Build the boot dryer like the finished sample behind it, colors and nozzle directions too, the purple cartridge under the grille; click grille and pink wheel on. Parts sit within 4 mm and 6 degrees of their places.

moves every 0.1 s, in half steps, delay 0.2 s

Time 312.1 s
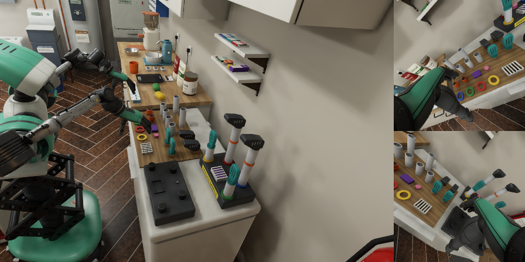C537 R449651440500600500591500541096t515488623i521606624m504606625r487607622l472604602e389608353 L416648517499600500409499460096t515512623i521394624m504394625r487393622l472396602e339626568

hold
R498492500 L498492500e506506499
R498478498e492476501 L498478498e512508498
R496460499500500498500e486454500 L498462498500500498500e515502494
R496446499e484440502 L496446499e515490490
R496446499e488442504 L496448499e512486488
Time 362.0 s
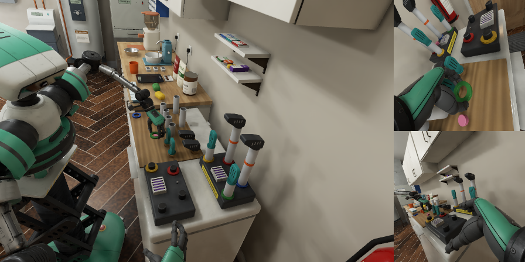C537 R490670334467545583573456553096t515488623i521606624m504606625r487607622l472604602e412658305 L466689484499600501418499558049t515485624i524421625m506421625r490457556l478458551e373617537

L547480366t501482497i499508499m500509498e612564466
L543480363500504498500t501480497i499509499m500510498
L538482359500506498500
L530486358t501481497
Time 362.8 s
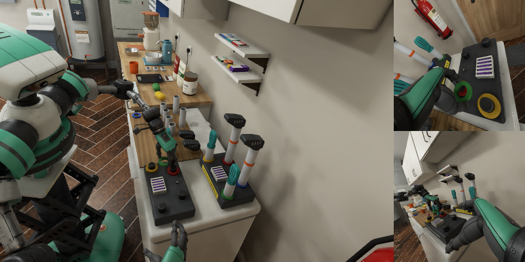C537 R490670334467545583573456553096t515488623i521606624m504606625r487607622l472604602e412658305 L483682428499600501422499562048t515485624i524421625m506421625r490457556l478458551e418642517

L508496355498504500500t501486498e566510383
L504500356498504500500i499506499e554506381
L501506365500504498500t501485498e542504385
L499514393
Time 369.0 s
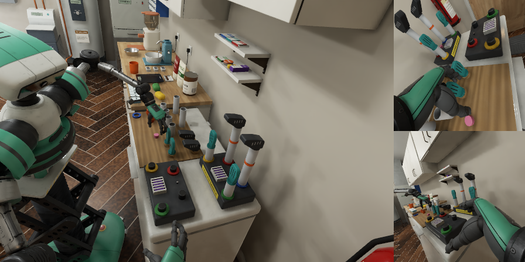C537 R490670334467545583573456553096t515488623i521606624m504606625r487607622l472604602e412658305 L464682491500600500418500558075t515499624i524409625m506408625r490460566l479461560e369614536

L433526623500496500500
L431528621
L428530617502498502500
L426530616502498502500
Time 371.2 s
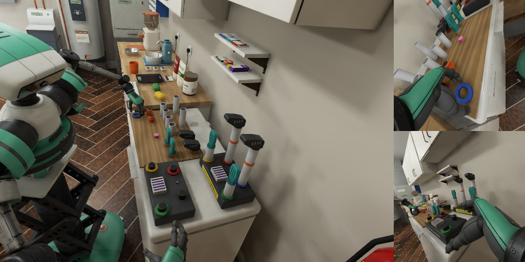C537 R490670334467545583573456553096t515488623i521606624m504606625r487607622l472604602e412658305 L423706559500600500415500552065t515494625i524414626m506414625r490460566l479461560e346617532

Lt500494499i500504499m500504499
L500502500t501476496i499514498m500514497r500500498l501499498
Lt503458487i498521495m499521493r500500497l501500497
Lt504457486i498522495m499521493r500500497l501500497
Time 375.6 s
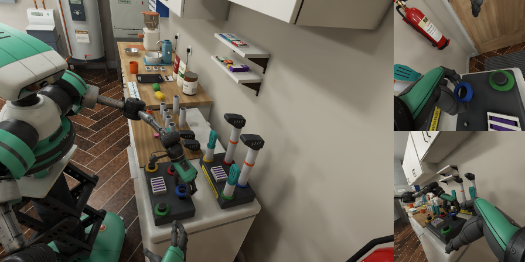C537 R490670334467545583573456553096t515488623i521606624m504606625r487607622l472604602e412658305 L505686394499600501425499566049t515487624i524423625m506423625r490457556l478458551e440647479

L500502500
L502506500500500498500
L502508500
L502510500
L500510500
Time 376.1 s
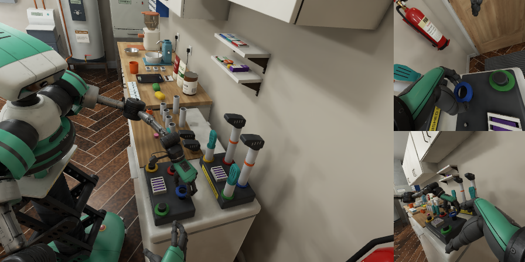C537 R490670334467545583573456553096t515488623i521606624m504606625r487607622l472604602e412658305 L506686394500600501425499566049t515487624i524423625m506423625r490457556l478458551e440647479

L498510500
L498510500
L500510500
L500510500
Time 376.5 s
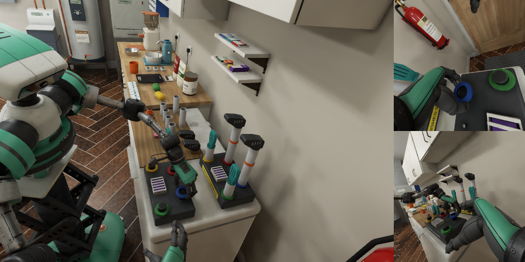C537 R490670334467545583573456553096t515488623i521606624m504606625r487607622l472604602e412658305 L506689394500600501425500566049t515487624i524423625m506423625r490457556l478458551e439648479

L500510502
L500510502
L500510502
L500510500
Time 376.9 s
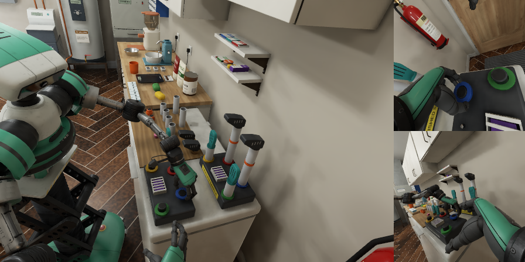C537 R490670334467545583573456553096t515488623i521606624m504606625r487607622l472604602e412658305 L506691394500600501425500566049t515487624i524423625m506423625r490457556l478458551e439649479

L500510500
L500510500
L500510500
L498510500
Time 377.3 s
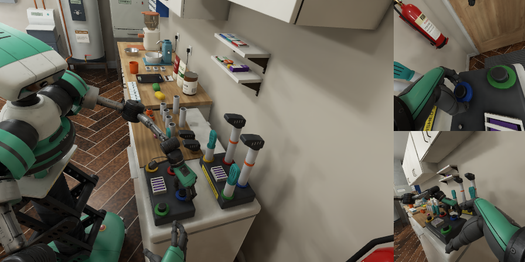C537 R490670334467545583573456553096t515488623i521606624m504606625r487607622l472604602e412658305 L506693394500600501425500566049t515487624i524423625m506423625r490457556l478458551e439650479

L498510500t500485498m501507499
L500508500
hold
Lt500486499m501506499
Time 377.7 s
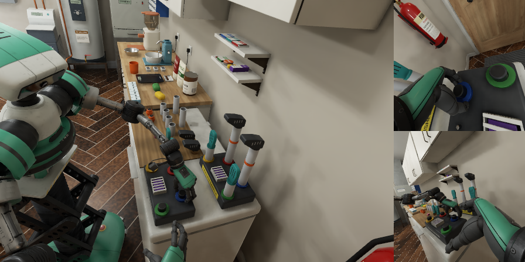C537 R490670334467545583573456553096t515488623i521606624m504606625r487607622l472604602e412658305 L506695394500600501425500566049t515487624i524423625m506423625r490457556l478458551e438651479

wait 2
L498502500t500493500i499503500m500503500
L498500500t500500499i499500500m499500500
Lt500501500i500499500m500499500
L500498500t500501500i500498500m500498500
L500488500t500501500i500498500m500497500
L498474502t500502500i500497500m500497500
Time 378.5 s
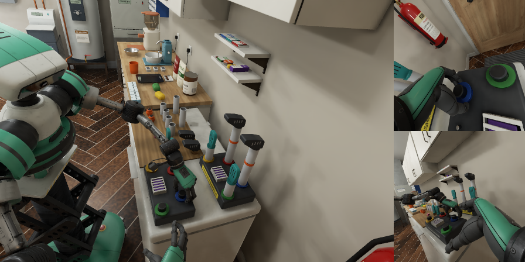C537 R490670334467545583573456553096t515488623i521606624m504606625r487607622l472604602e412658305 L506695394500600501425500566051t515488624i524422625m506422625r490457556l478458551e438651479

L486450514t500504500i500494500m500494500r500501502l500501501e503478524
L470430529t500503500r500502506l501502505
L449416550500498500500r500501505l500501504
L433412566498496500500r500501503l500501503
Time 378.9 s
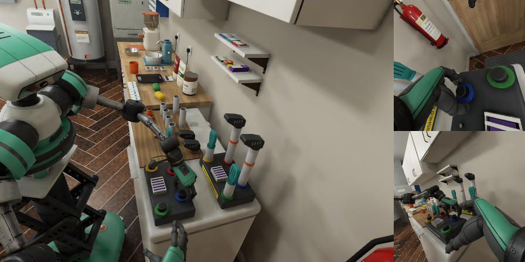C537 R490670334467545583573456553096t515488623i521606624m504606625r487607622l472604602e412658305 L505690395500600501425500566058t515491624i524418625m506418625r490457556l478459551e439649481

L425416580500496502500r500500502l500500502
L421422584500496502500r500500502
L422428590500496502500t500499500r500500502l501500502
L425432596500496502500r500500502e443464593
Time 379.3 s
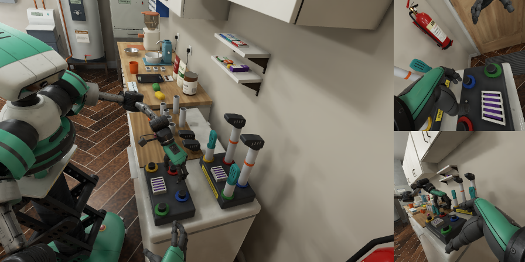C537 R490670334467545583573456553096t515488623i521606624m504606625r487607622l472604602e412658305 L493673407501600500423501564063t515493624i524415625m506415625r490459562l478460556e435644496

L428438605500496502500r500500502l500500502
L433442611500496502500r500500502
L438450616503496504500
L445456621503496504500r500501501l501501501
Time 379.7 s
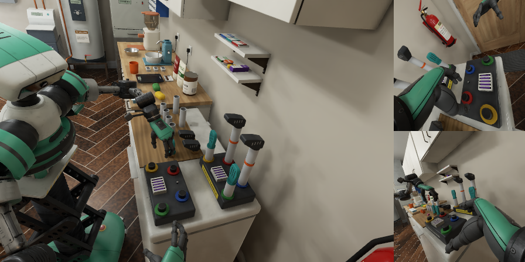C537 R490670334467545583573456553096t515488623i521606624m504606625r487607622l472604602e412658305 L477659426501600499421501562062t515492624i524415625m506415625r490459564l479460558e423638515

L454466628500496502500
L462474633500496502500
L471490636500496502500
L479504636500496502500
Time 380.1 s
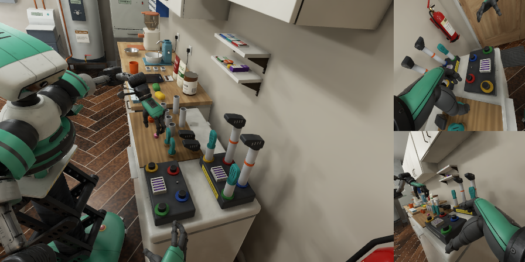C537 R490670334467545583573456553096t515488623i521606624m504606625r487607622l472604602e412658305 L466650451501600500419501559062t515492624i524415625m506415625r490460566l479461560e400628531

L489524635500496502500e379438503
L496542628500496500500e408456493
L503566617500494500500
L507586604
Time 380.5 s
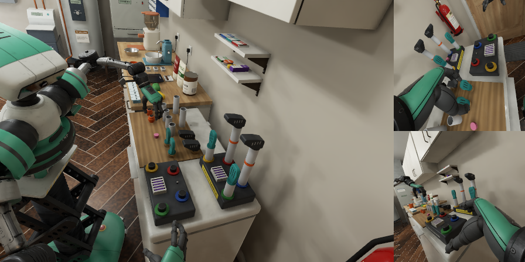C537 R490670334467545583573456553096t515488623i521606624m504606625r487607622l472604602e412658305 L461651478500600500418500557062t515492624i524415625m506415625r490460566l479461560e371614536

L506606586502496500500
L506618568502496500500
L505626546
L504628528500496500500
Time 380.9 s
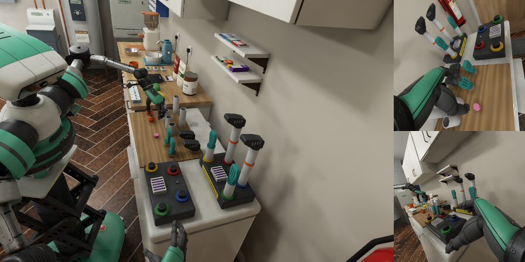C537 R490670334467545583573456553096t515488623i521606624m504606625r487607622l472604602e412658305 L462668500500600499416500554062t515492624i524415625m506415625r490460566l479461560e362610535

L502614514
L499590506
L500554502
L500526500
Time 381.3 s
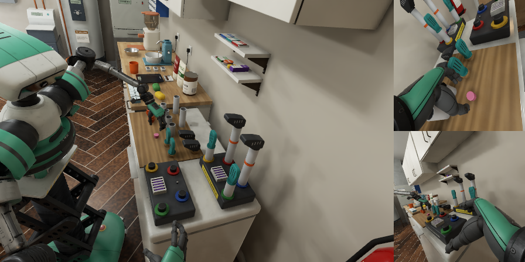C537 R490670334467545583573456553096t515488623i521606624m504606625r487607622l472604602e412658305 L462691507500600499415500552062t515492624i524415625m506415625r490460566l479461560e367613536

L500508498
hold
hold
hold
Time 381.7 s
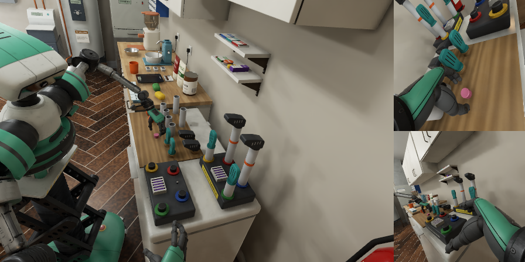C537 R490670334467545583573456553096t515488623i521606624m504606625r487607622l472604602e412658305 L463701508500600500415500552062t515492624i524415625m506415625r490460566l479461560e370615537

L500514498t500497500i500503500m500503500
L500530498502500502500t500491500i500508500m500508500
L500532498t500488500i500512500m500512500
L500522500500500500500t500489500i500512500m500512500
L500512500t500490500i500512500m500512500
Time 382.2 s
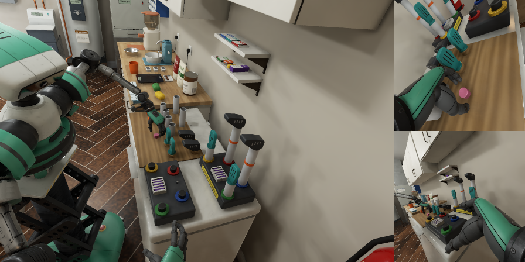C537 R490670334467545583573456553096t515488623i521606624m504606625r487607622l472604602e412658305 L462704507500600500415500552056t515489624i524418625m506418625r490460566l479461560e371616537

Lt500491500i500505500m500505500
Lt500497500i500505500m500505500
Lt500497500
Lt501493498i499505499m500505498
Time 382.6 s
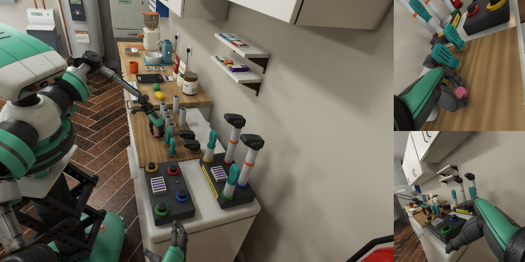C537 R490670334467545583573456553096t515488623i521606624m504606625r487607622l472604602e412658305 L462707507500600500415500552029t515476625i524432625m506432626r490460566l479461560e372617537

Lt502476492i498511496m499511495r500500497l500500498
Lt502475491i498511496m499511495l501500497
Lt502477493i499511497m500511496r500500497
Lt501479493r500500497l501500497
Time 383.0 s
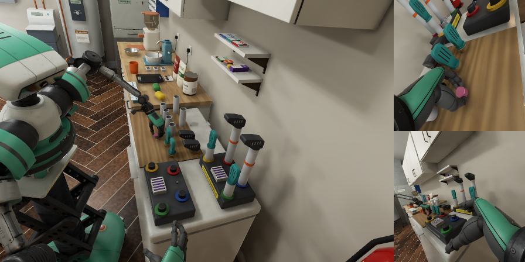C537 R490670334467545583573456553096t515488623i521606624m504606625r487607622l472604602e412658305 L462707507500600500415500552023t515473624i523435625m506434625r490460565l479461559e372617537

Lm500511496r500500497
Lt501481494i499510497m499510496r500500497l500500497
Lt501484495i499508497m499509497r500500497
Lt501486496i499507498m500508497l500500498
